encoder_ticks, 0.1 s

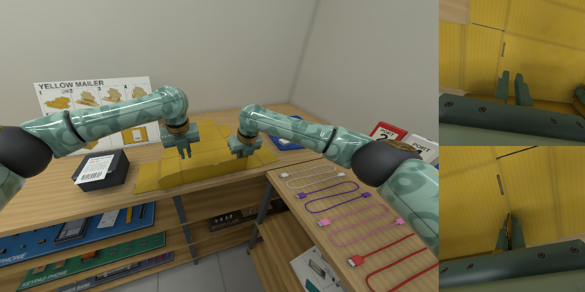R joints 98 19 -85 73 107 -98 68, 643 -85 16, 20 6 -98, 28 -96 0, 2. L joints 106 26 -87 84 117 -107 108, 608 119 70, 18 -1 -98, 26 -96 6, 12. Torso joints 214. Base. Head 0 37. Camera 206 0 412, 80 0 -60, 0 -100 0
3167,2259,1079,2876,3261,932,2821,2,3249,2342,1063,3009,3380,826,3280,12,214,0,0,2048,2047,2471

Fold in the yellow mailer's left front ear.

3157,2247,1076,2851,3261,937,2809,0,3287,2411,1082,3086,3474,811,3307,10,214,0,0,2048,2047,2471
